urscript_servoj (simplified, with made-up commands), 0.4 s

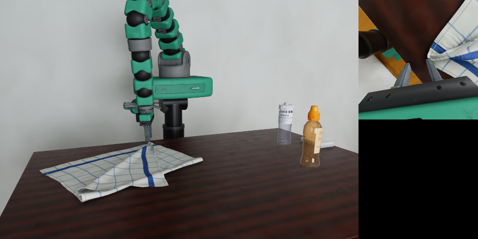R joints 40 18 -2 35 -19 -2 93, 268 -201 25, -11 8 -99, 92 -37 -13, 40. Torso joints 371. Camera 1467 -467 347, -93 32 -20, 33 95 -1
servoj([0.6953, 0.3085, -0.0269, 0.6094, -0.3241, -0.0303, 1.6190])
rq_move(161)
set_torso([0.371])

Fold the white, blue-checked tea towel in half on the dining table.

servoj([0.6972, 0.2764, -0.0138, 0.6213, -0.3269, -0.0119, 1.6000])
